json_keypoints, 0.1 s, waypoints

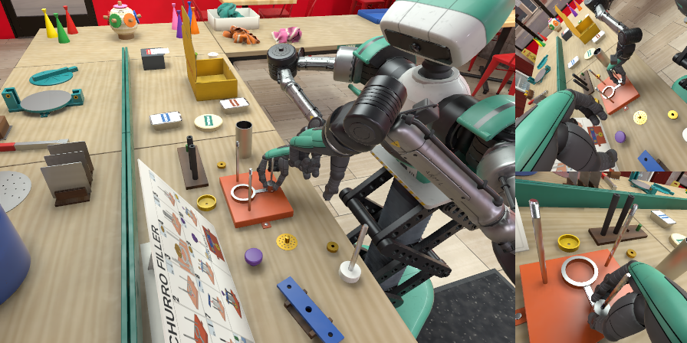R 451 -88 52, 24 23 -94, 69 -72 0, 17, tips 16 29 124, 23 57 125, 7 65 126, -9 40 58, -21 40 53. L 484 218 317, 0 0 -100, -3 100 0, 45, tips 15 -17 124, 23 -77 125, 6 -77 125, -10 -40 66, -21 -39 59. Base. Camera 736 607 690, -26 -74 -62, -95 30 4
{"right": {"points": [422.2, -116.2, 165.6, 438.0, -75.1, 52.5, 463.4, -101.8, 52.3], "thumb": [15.5, 28.9, 124.2], "index": [23.4, 57.1, 125.3], "middle": [6.8, 64.6, 126.0], "ring": [-9.3, 40.2, 58.1], "little": [-21.3, 40.4, 53.0]}, "left": {"points": [484.2, 217.3, 436.9, 483.0, 250.0, 317.0, 484.8, 185.5, 316.7], "thumb": [15.1, -17.1, 124.2], "index": [23.5, -76.8, 125.1], "middle": [6.3, -76.7, 125.1], "ring": [-9.7, -39.9, 66.4], "little": [-20.9, -39.5, 59.3]}, "base": [0.0, 0.0, 0.000]}

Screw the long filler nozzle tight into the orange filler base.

{"right": {"points": [415.4, -107.7, 166.3, 445.4, -80.1, 52.9, 455.2, -99.0, 52.9], "thumb": [14.5, 43.2, 120.2], "index": [22.2, 51.2, 123.2], "middle": [6.1, 53.6, 122.0], "ring": [-9.4, 40.7, 57.5], "little": [-21.3, 41.6, 50.7]}, "left": {"points": [484.1, 216.6, 437.5, 483.0, 249.5, 317.6, 484.7, 184.6, 317.4], "thumb": [15.3, -16.4, 124.0], "index": [23.3, -76.7, 124.9], "middle": [6.0, -77.2, 124.8], "ring": [-9.8, -39.9, 66.5], "little": [-20.7, -39.5, 58.3]}}
